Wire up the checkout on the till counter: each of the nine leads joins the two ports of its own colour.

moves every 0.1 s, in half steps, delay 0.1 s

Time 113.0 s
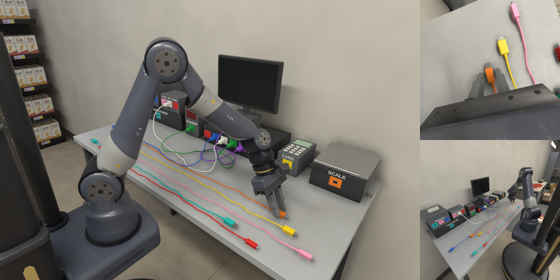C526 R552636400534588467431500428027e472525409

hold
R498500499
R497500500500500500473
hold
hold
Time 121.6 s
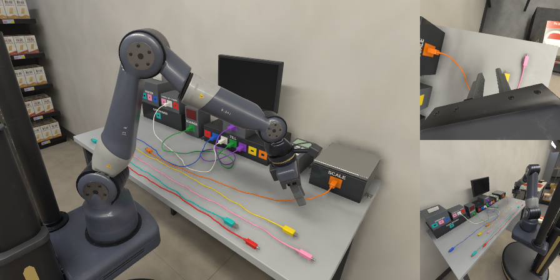C526 R560615389544589487471500404029e462519399

R468544483499548502500
R481546495497538500500
R490536500498526499500
R496520502500514500500
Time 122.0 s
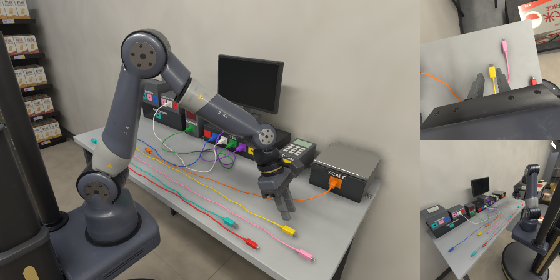C526 R552625385536588470437500422029e465521401

R499508502502506501500
hold
hold
hold
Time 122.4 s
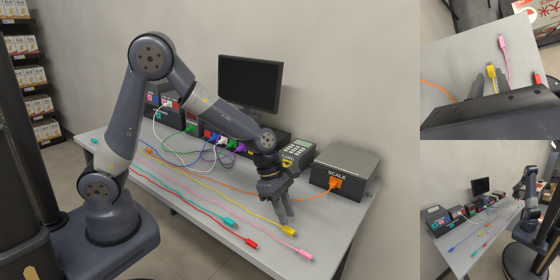C526 R552627385535589469434500425029e466521401

hold
R502514497498502499500
R508530493498504499500
R508534493500504500500
R504528495
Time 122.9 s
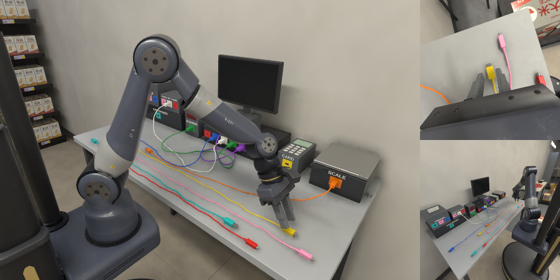C526 R553631384534588468433500426029e469523401

R502522497
R501520498
R501512498
hold
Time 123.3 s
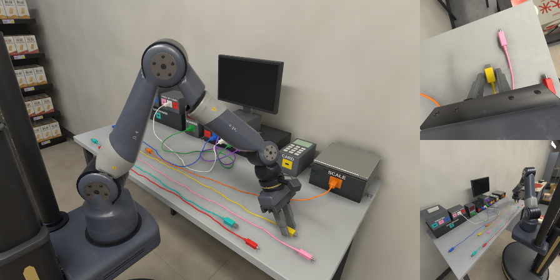C526 R553636383534588468432500427029e473525401

hold
R497500500500500500471
hold
hold
hold
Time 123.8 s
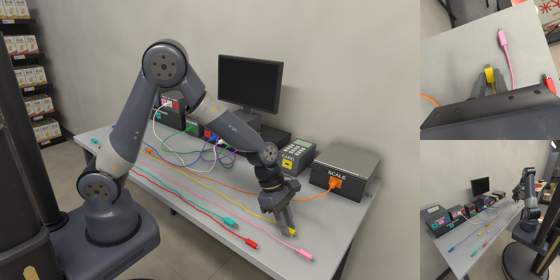C526 R553636383534588468432500427018e473525401

hold
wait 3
R500486500
R502470501500494500500
R503442512501482498500
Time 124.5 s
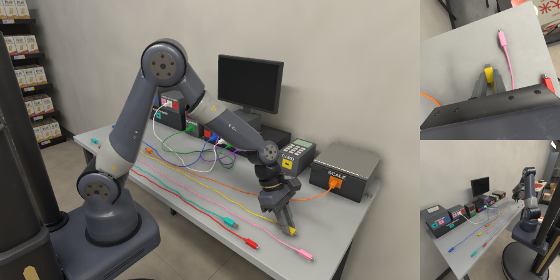C526 R553634383534588468433500426017e472525401

R505424526501470498500
R508434549500458500500
R510460566500448500500
R513476573500444500500
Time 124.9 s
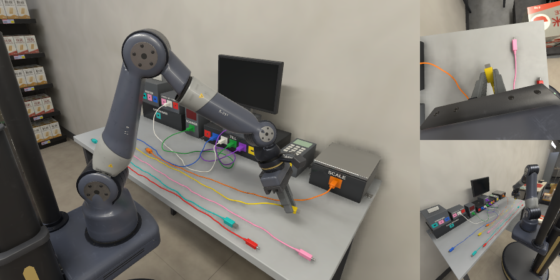C526 R555621391542588478454500411017e463520401

R514476574500442500500
R514476574500444500500
R514478574501444498500
R514476574501444498500
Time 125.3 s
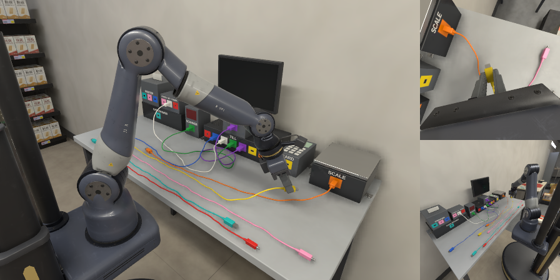C526 R558616408547588497495500400017e460519403

R513476575500442500500
R513478575500442500500
R514478581500442500500
R514482591500446500500
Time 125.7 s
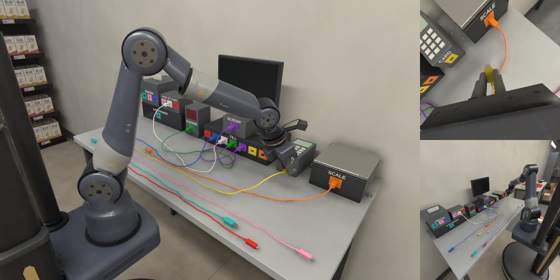C526 R561611424544588517537500407017e461519404

R514486601500448500500
R511492594502456501500
R509496574503468500500
R505498549501480498500
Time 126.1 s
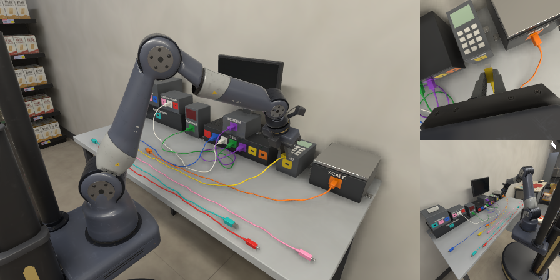C526 R565609447534588532569500428017e469524410

R501500526500488500500
R500500510
hold
hold
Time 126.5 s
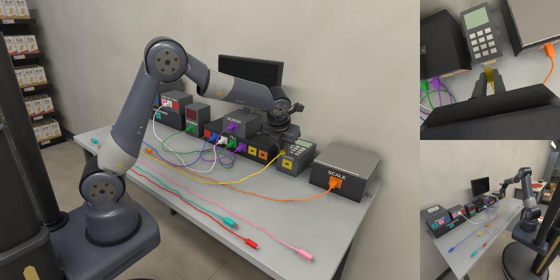C526 R565609450532588534573500432017e471525412

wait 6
R498518499
R498540499
R498560499
R498566499500498497500
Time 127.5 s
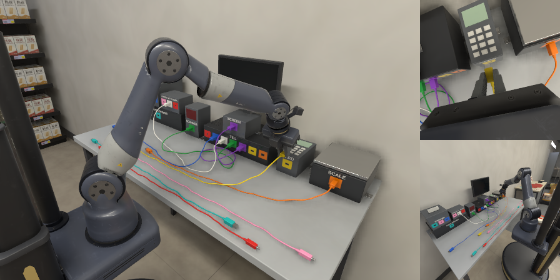C526 R565613450532588534573500432017e472526412

R500556500
R503538502
R507518508
R509506512
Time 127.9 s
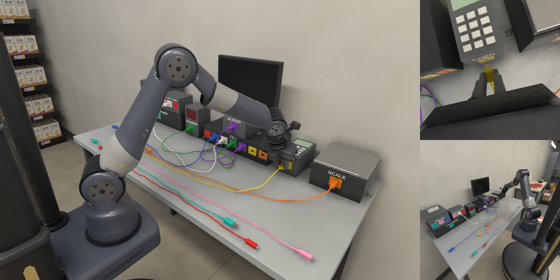C526 R565626451533588534573499432017e477529413

R510500510
R510498510
R510498513
R517498518
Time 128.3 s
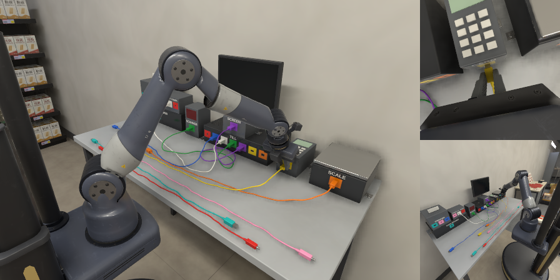C526 R568627453532588534574499432017e479531415

R521498521
R526498525
R525498524
hold
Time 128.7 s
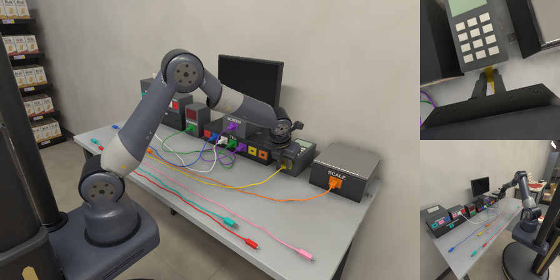C526 R569627455530589533574500432017e481533416

R515498514
R510498507
R503498502
R498498496
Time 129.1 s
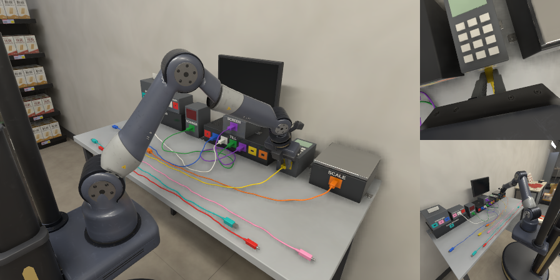C526 R569627455531589533574500432017e481532416

R496498495
hold
hold
R498498499500500500510
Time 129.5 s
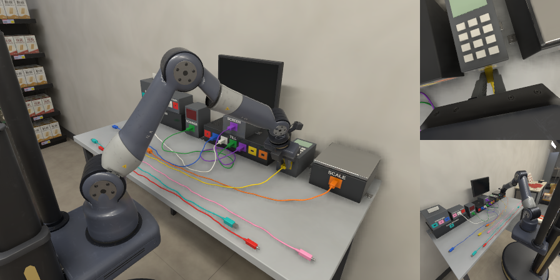C526 R569627455532588534574499432017e480532415

R500496500500500500511
hold
R497496498
R490482490
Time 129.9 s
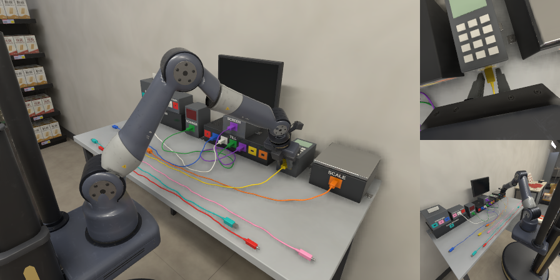C526 R569626454532588534574499432028e480532415

R479464479
R457448464500496500500
R432444453502492501500
R413458449500486500500
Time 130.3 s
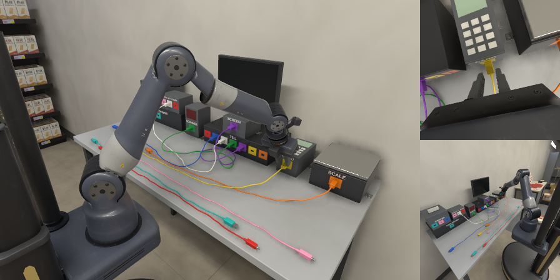C526 R564620450532588535574499433028e474527412

R404478452499482502500
R395488463499476502500
R390492476500474500500
R387496499500472500500
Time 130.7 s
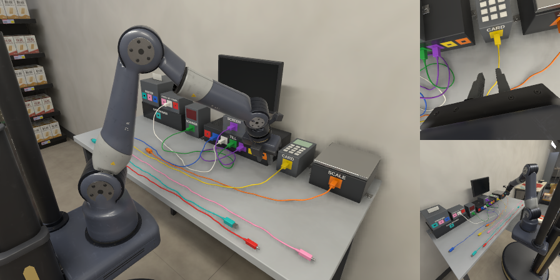C526 R541613440526588539584499446028e452516404

R387500522499468502500
R393502541499468502500
R400502552500468503500
R399504559502466501500
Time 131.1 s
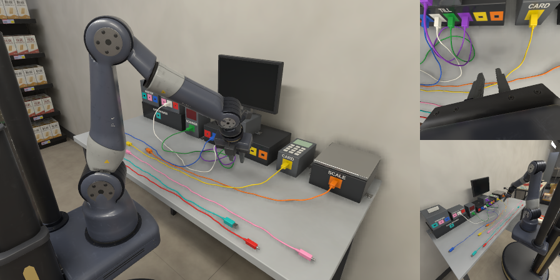C526 R517613446517588544594499466028e439513404

R403504562500468500500
R401502563500468500500
R403502562500468503500
R403504562500468503500
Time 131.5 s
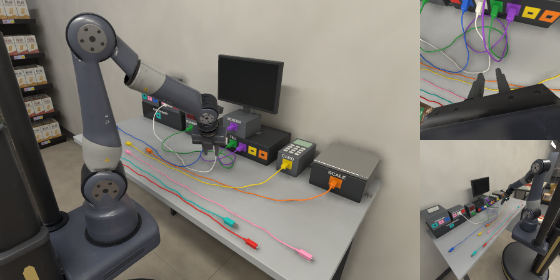C526 R495614460506588547600499490028e430512403

R405504561500468500500
R405504561500468500500
R403502562502468501500
R405502561502468501500
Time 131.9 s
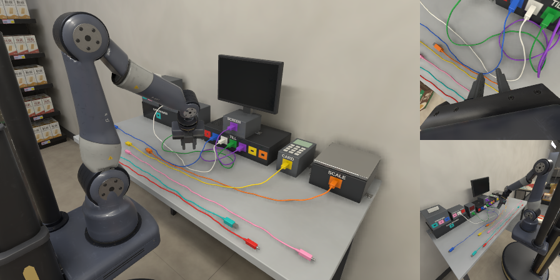C526 R476615472496589546599499511028e428512402

R405502561502468501500
R404506563500468503500
R406510564500468503500
R410522565502470501500
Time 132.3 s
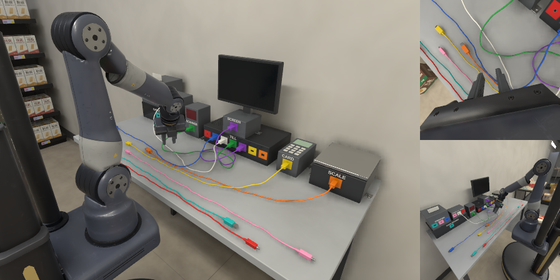C526 R453616487483589543593500538028e429512407

R417534562502472501500
R436542551500476500500
R451542541500480500500
R469530527502488501500
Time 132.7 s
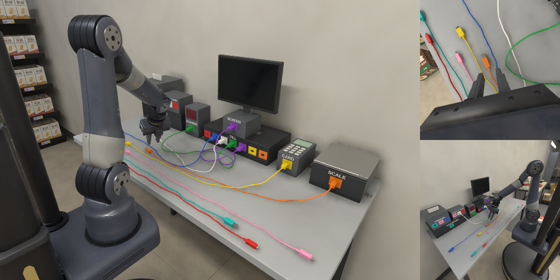C526 R438623498476589539584499554028e431513417

R486516515502494501500
R495506506
hold
hold
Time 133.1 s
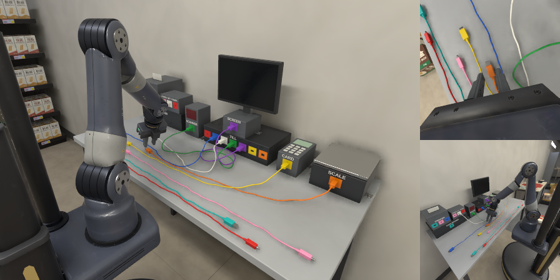C526 R433628502473589538581499559028e432515424

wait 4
R502500497
hold
R501498498
hold
hold
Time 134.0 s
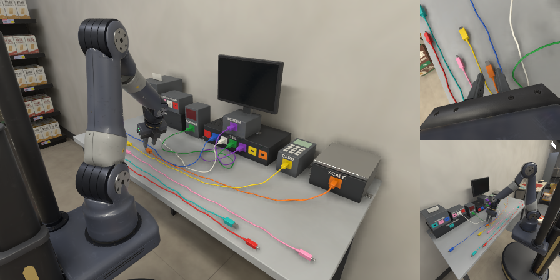C526 R434628502473588538581499559028e432515424

R498514503500494500500
R494528508500488500500
R494530508502490501500
R495526504502494501500
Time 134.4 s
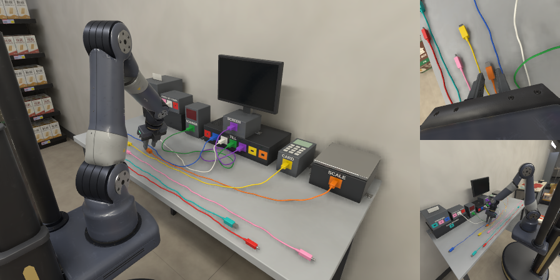C526 R432632504470588537577500564028e434517429

R496522502
R499520502
hold
R501502498500500500500
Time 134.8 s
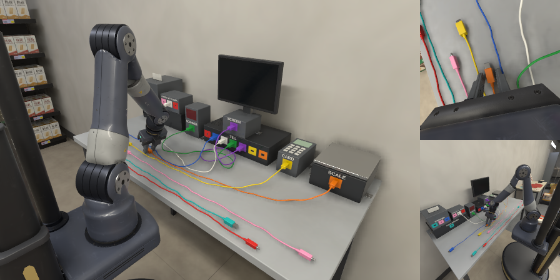C526 R432637504470588536576500564028e434518433

R501500498500500500472
hold
hold
hold
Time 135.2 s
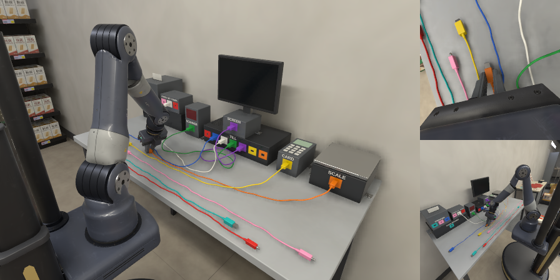C526 R432637504470588536576500564015e435519433

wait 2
R498488499
R502474497500504500500
R514448491500512500500
R531428479500522500500
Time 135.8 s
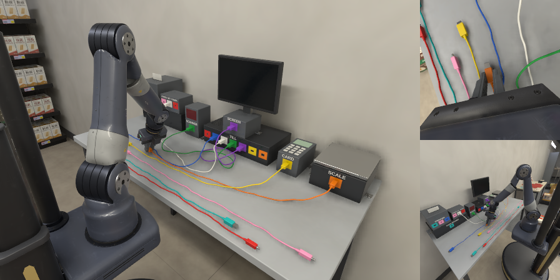C526 R433633504471588537578500563015e433516427

R559438462500532500500
R582462449500538500500
R596476443500540500500
R599482440500540500500
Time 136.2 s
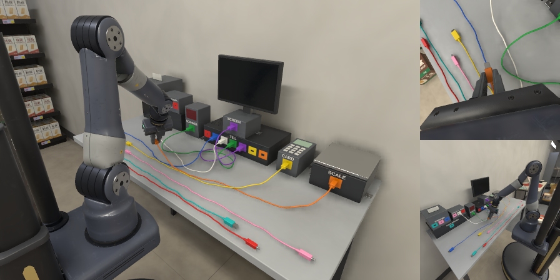C526 R444622497479588542589500545015e431513415

R599482440498542499500
R599482442498542499500
R599482442500540500500
R599484440500540500500
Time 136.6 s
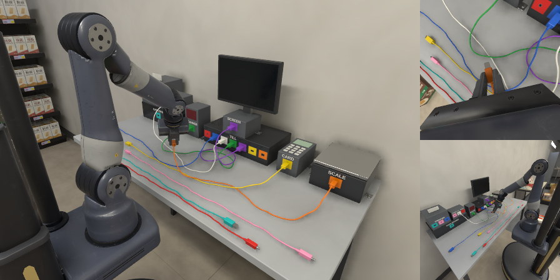C526 R468617482494588547599500512015e429512404

R599482440498542499500
R602482439498542499500
R601484441498542499500
R601484444498542499500
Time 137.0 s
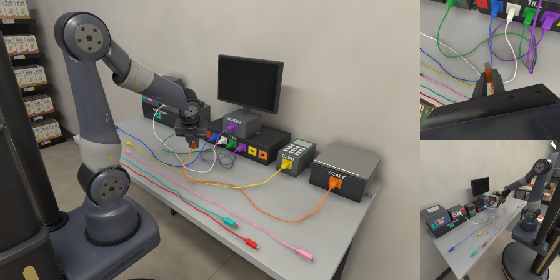C526 R487613470507588547599501485015e428512402

R604484453498540499500
R611486464500538500500
R613490483500536500500
R615494505498532499500
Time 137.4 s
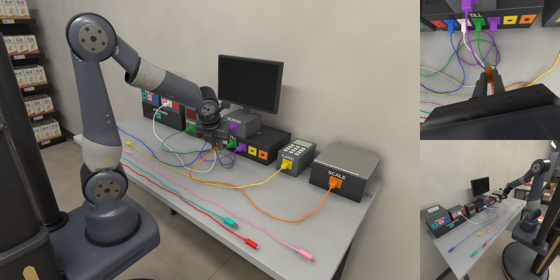C526 R512610459521588542588501453015e437513405

R615496525500528497500
R606498533501522498500
R590500534501518498500
R573500530501514498500
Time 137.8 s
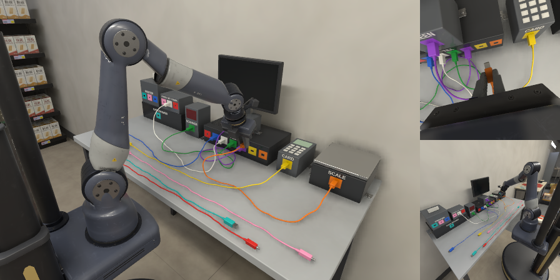C526 R533609463529588537578501438015e450516411

R547500521501508498500
R526500512500504500500
hold
hold
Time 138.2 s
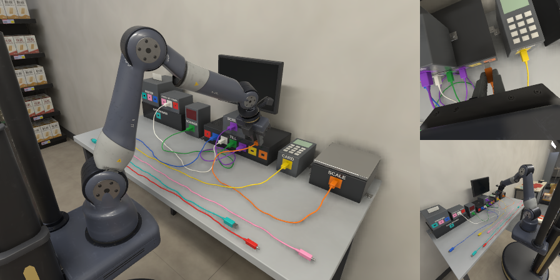C526 R545609467532588535573501432015e458519415

hold
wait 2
R497498500
hold
hold
